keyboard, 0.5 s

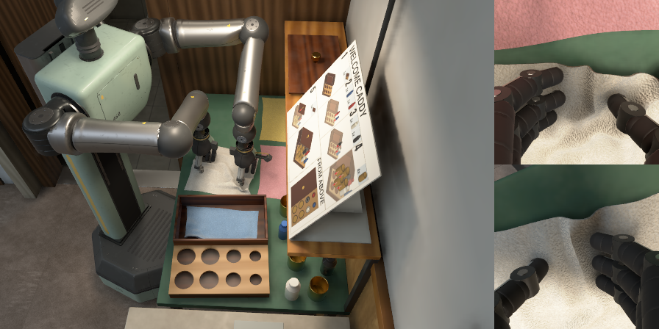R -162 1247 999, 0 100 1, 31 -1 95, 41, tips 0 -36 145, 23 21 146, 0 22 146, -23 25 147. L -10 1246 945, 0 100 2, -30 2 -95, 39, tips 0 39 145, 23 -21 147, 0 -18 147, -23 -26 147. Base. Camera 2065, 0 78 62, 100 0 0

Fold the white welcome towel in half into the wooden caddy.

R> x34 thumb 0 8 -1 index 0 -9 -1 middle 0 -7 -2 ring 0 -8 -2 L> x31 thumb 0 -22 -4 index 0 9 -4 middle 0 11 -3 ring 0 18 -3
